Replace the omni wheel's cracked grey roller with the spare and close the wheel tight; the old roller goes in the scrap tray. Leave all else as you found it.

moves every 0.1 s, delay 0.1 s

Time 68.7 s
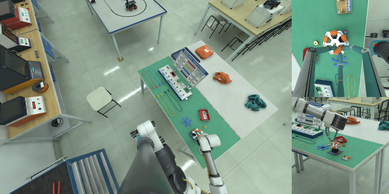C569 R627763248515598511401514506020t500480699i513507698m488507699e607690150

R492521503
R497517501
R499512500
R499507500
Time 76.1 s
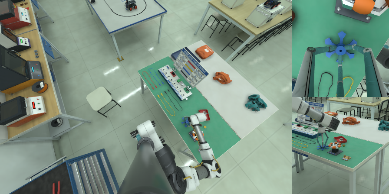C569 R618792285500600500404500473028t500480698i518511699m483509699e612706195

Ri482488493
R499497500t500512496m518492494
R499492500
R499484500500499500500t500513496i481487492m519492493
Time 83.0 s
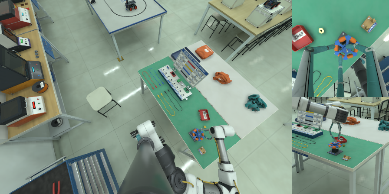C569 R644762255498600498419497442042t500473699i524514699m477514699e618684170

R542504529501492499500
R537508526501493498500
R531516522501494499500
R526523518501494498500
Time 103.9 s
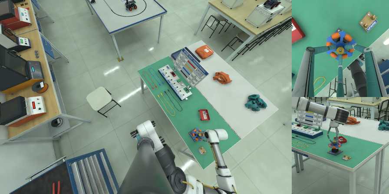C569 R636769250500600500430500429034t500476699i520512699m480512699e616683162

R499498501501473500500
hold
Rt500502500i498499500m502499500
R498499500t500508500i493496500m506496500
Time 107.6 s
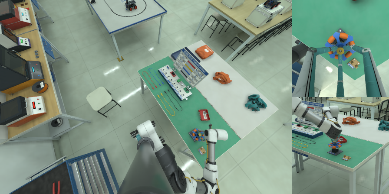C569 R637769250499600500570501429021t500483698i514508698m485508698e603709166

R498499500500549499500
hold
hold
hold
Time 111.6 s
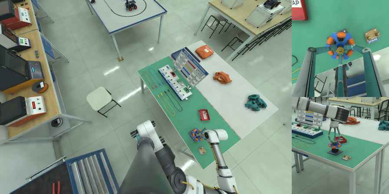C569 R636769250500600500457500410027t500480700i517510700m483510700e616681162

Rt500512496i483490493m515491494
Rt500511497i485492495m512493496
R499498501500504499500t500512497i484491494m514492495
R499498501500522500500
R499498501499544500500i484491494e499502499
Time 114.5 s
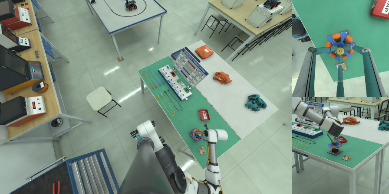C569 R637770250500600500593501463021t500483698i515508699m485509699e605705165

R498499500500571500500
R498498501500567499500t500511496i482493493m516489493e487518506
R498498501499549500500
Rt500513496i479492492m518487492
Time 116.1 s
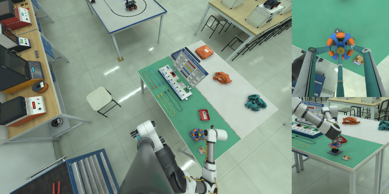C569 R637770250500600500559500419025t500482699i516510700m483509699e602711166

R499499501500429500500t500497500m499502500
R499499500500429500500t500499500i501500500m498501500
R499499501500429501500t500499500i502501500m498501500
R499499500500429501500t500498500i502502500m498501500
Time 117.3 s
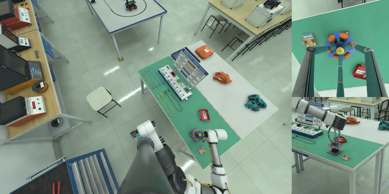C569 R637770250500600500518500598034t500477699i521512699m480512699e611694162

R499499500500429500500
R499499500500428500500
R499498501500428500500
R499498501500428500500e506485499
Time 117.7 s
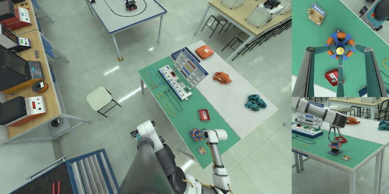C569 R637770250500600500433500574035t500477699i521512699m480512699e613690162

R498499501500429500500
R499499500500429500500
R499499500500429500500
R499498500500429500500
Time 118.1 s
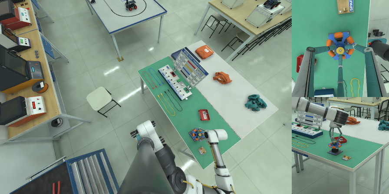C569 R636770250500600500401500512035t500477699i521512699m480512699e615685162

R499499500500429500500
R499499500500429500500
R498499500500432500500
R499498501500451500500
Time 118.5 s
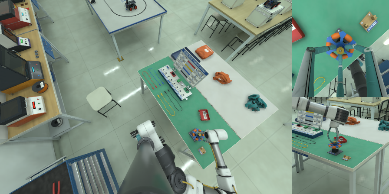C569 R637770250500600500430500429035t500477699i521512699m480512699e616682162

hold
hold
R498499500t500502500i498499500m501499500
R498499500t500508500i493496500m506496500
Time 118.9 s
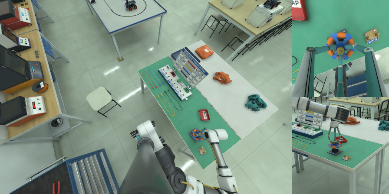C569 R637769250500600500457500410034t500477699i521512699m480512699e617681162

Rt500510500i490494500m509494500
Rt500504499i495497499m505497499
Rt500513494i483490492m516491493
Rt500525489i469482484m530483485
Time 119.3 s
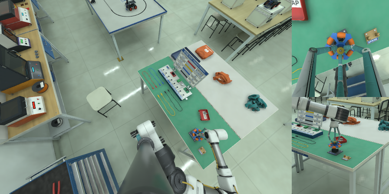C569 R637769250500600500457500410024t500482700i516509700m485509699e617681162

R498499500500503500500t500522491i473485487m526485488
R498498501500520499500t500523491i472484487m528484487
R498498500500541499500t500525490i468482484m532482484e498502497
R498498500500557499500t500528488i464481481m535479481
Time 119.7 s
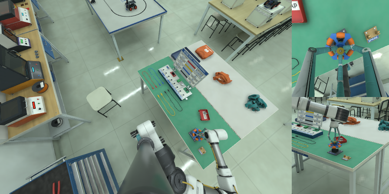C569 R636770250500600500447500415020t500484698i515507698m486509698e616681162

R498498500500564500500t500530488i461481480m536477480
R498498500500565500500i460483480m535476480
R498498500500566500500t500529488
R498498500500566500500
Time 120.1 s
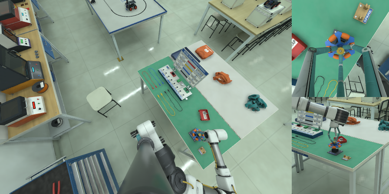C569 R636770250500600500405500470020t500484698i516506698m487510698e615683162

R498498501500566500500
R498498501500566500500i460484480m535475480
R498498501500566500500e497507500
R498498501500566500500
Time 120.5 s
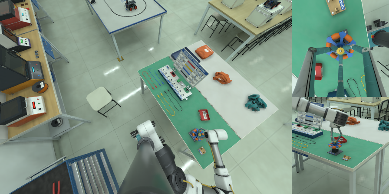C569 R636770250500600500410500544020t500484697i515507698m486509698e614687162

R498498501500565500500
R498498501500565500500t500522492i468489486m527479486
R498498501499566500500t500520493i470490487m526480487
R498498502499566500500t500519493i472490488m525481487
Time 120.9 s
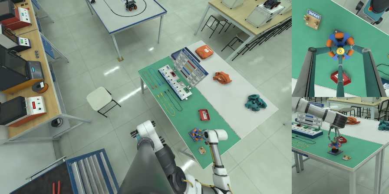C569 R636770250500600500463500593020t500484698i514508698m485508698e613690162

R499498502499566500500m526482487
R499498501500566499500t500521493i472487488m529482486
R500498501500566499500t500524491i469485485m533480483
R500498501500566499500t500528489i465483482m537478480e494510499
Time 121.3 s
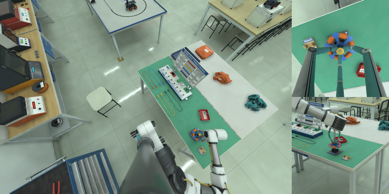C569 R636770250500600500537500593020t500484698i513509698m484507698e611695163

R500498501500562500500t500520493i473487488m529483486
R499498500500545500500t500521493
R499498500500525500500t500524491i469485485m533481483
R499498500t500528489i465483482m537478480
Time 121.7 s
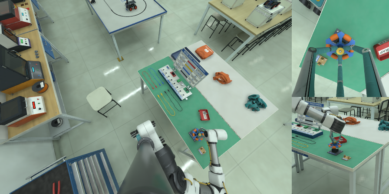C569 R636770250500600500585500552020t500484698i514508698m484508698e609698163

Rt500520493i473488488m529483486
Rt500519494i474489489m527483487
hold
hold
R499498500500508500500
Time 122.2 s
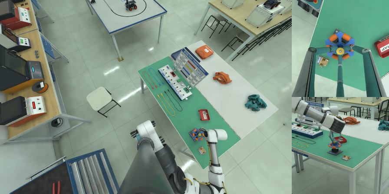C569 R636770250500600500587500549020t500484698i514508698m484508698e609699163

R499498500500517500500
R499498500500524500500
R499498500500526500500
R499498500500526500500
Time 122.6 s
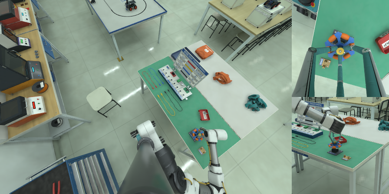C569 R637770250500600500593500536020t500484698i514508698m484508698e608700163

R499498500500526500500
R499498500500526500500t500521492i472487487m530483485
R499498500500527500500t500524491i468485485m534481483
R499498500500527500500t500527489i464483482m537478480
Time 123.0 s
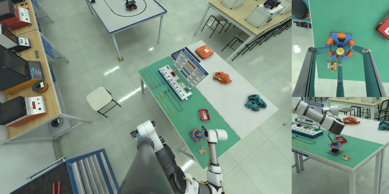C569 R637770250500600500600500507020t500484698i514508698m485508698e607702163

R498498500500527500500t500520493i472488488m528482486
R499498500499526500500m529482486
R498498500499526499500t500524491i467486485m532479483e498503500
R498498500500526499500t500527490i463484482m536476480
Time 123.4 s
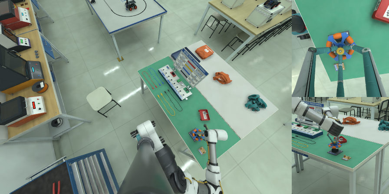C569 R637770250499600500597501476020t500484698i515507698m486509698e606704164

R498498500500526499500t500528488i460484480m537475478
R499498500500526500500i460485480
R499498500500526500500t500528489i459486480m536474479
R499498500500521500500m535472479
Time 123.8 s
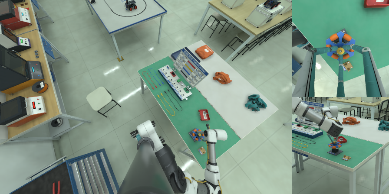C569 R637770250500600500588500452020t500485697i515506698m487510698e605706164

R499498500500516500500
R499498500500511500500t500527489i458488480m535471478
R499498500500510500500
R499498500500509500500i458490480m535469478
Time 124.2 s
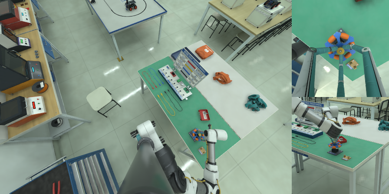C569 R637770250500600500574500433019t500485697i516505698m487511698e604708165

R498498500500509500500
R498498500500509500500
R498498500500509500500i457491480m534468477
R498498500500509500500
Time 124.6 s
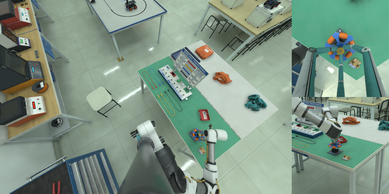C569 R637770250500600500566501425019t500485697i515505698m487511698e603709165

R498499500500499500500
Ri457492480m534467477
hold
Ri457493480m533468478
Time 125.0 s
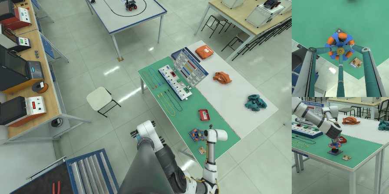C569 R637770250500600501564501423019t500485697i515506698m486510698e603709165

hold
Rt500520493i470488487m526475485
Rt500507498i488498497m509491496
Rt500499500i500501500m499500500
Rt500499500i501501500m499501500
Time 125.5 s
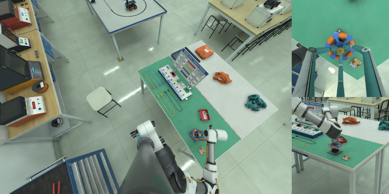C569 R637770250500600501565501424021t500484698i516506698m486510698e603709165

Rt500499500i501501500m498500500
Rt500498500i501501500m498500500
Rt500495500i503504500m496502500
Rt500493501i504506501m495502501
R499498501m495502501
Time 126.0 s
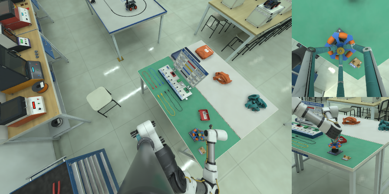C569 R637770250500600501565501424028t500480698i519508699m483512698e603709165

Rt500497501
Rt500496501i503502500m496501501
R499494501t500491500i507504500m492504500
R499489500t500486500i512507500m488506500
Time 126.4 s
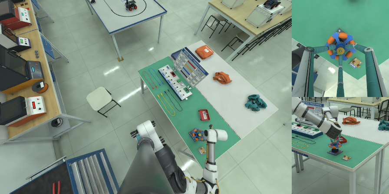C569 R637770250500600501565501424038t500475699i522513700m478513699e603709165

R499479500t500484500i514509500m485508500
R498470500501498498500t500483500i515509500m485509500
R497460500503494493500
R496454500505490487500t500494500i506503500
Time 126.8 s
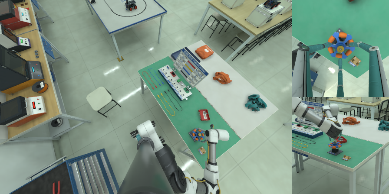C569 R637765250500600501565501424077t500454699i539522700m461522700e604707165

R497450499506486482500m498501500
R498451500507484479500
R501458502506485481500
R504467503504488485500
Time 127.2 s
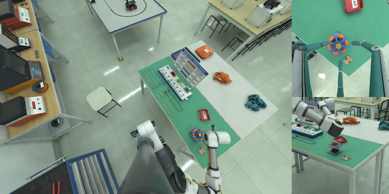C569 R637749250517598508575493434089t500449699i544525700m456526699e605703159

R507479504502492490500e501489490
R508488505501496494500
R505495504501498497500
hold
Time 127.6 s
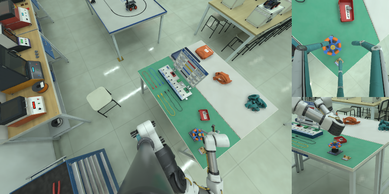C569 R640741252529594515580484442089t500448699i544525700m456526700e605700156

R500499501
hold
hold
hold
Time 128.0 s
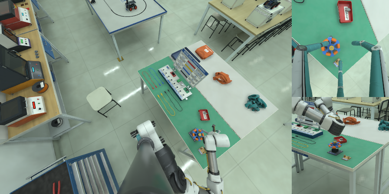C569 R641741252530594516580484442089t500448699i544525700m456526700e605699155

hold
hold
hold
hold
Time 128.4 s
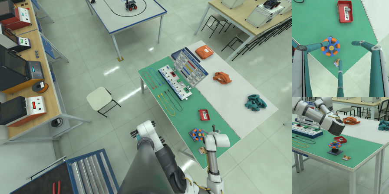C569 R642741252530594516580484442089t500448699i544525700m456526700e605699155

hold
hold
hold
hold
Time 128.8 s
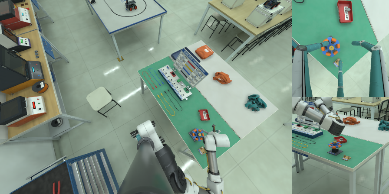C569 R642741252530594516580484442089t500448699i544525700m456526700e605700155

done
